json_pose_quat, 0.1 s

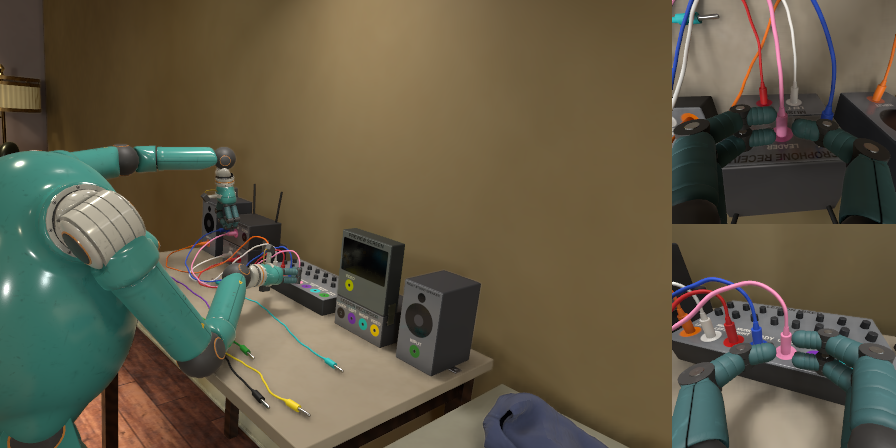R 619 34 87, 95 27 -16, 29 -95 8, 14, tips 0 -16 130, 12 15 130, -12 15 131. L 586 366 147, 12 7 -99, 4 100 8, 13, tips 0 16 130, 12 -15 131, -12 -15 131. Base. Camera -238 -1085 554, 66 72 -22, 75 -65 9
{"right": {"position": [0.619, 0.034, 0.087], "rotation": [0.066, -0.751, -0.135, -0.643], "gripper": 0.014, "thumb": [0.000, -0.016, 0.130], "index": [0.012, 0.015, 0.130], "middle": [-0.012, 0.015, 0.131]}, "left": {"position": [0.586, 0.366, 0.147], "rotation": [0.058, 0.022, 0.997, 0.038], "gripper": 0.013, "thumb": [0.000, 0.016, 0.130], "index": [0.012, -0.015, 0.131], "middle": [-0.012, -0.015, 0.131]}, "base": [0.000, 0.000, 0.000]}

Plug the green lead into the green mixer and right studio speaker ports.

{"right": {"position": [0.582, 0.030, 0.109], "rotation": [0.058, -0.775, -0.183, -0.602], "gripper": 0.013, "thumb": [0.000, -0.016, 0.129], "index": [0.012, 0.015, 0.131]}, "left": {"position": [0.557, 0.370, 0.157], "rotation": [0.056, -0.033, 0.997, 0.041], "thumb": [0.000, 0.016, 0.129], "index": [0.012, -0.014, 0.131]}}
